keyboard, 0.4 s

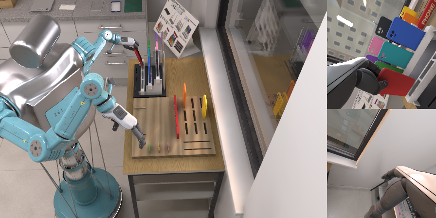R -123 859 646, 0 100 0, 84 0 -54, 96, tips 15 -12 123, 21 106 124, 4 106 125. L -194 1246 1632, 30 86 40, -95 31 5, 0, tips 17 -43 122, 21 -56 122, 5 -54 123. Base. Camera 1466, 0 75 67, 100 0 0

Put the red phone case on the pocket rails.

L> f9 w2 i1 l1
